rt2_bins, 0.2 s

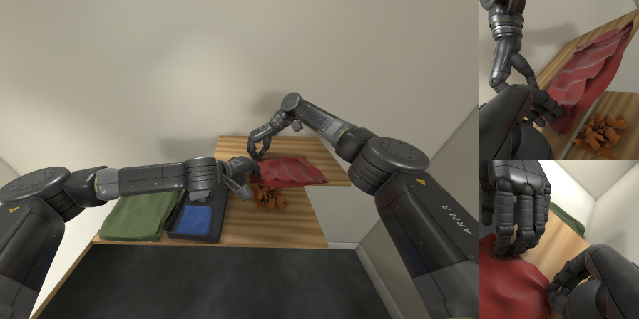R 597 -69 352, 0 5 -100, -5 100 5, 0, tips 17 44 122, 21 58 126, 4 53 124, -13 50 121, -28 51 109. L 477 -32 332, 30 -23 -93, -73 57 -37, 60, tips 15 -9 124, 21 -84 125, 4 -84 125, -12 -84 122, -27 -87 109. Base. Head 0 35. Camera 82 0 707, 81 0 -58, 0 -100 0

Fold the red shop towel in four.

0 127 128 128 128 128 128 255 128 128 128 128 128 128 128 128 128 128 128 128 128 128 128 127 129 127 124 124 128 98 128 128 128 128 128 128 128 128 128 128 128 128 128 128 128 128 128 128 128 128
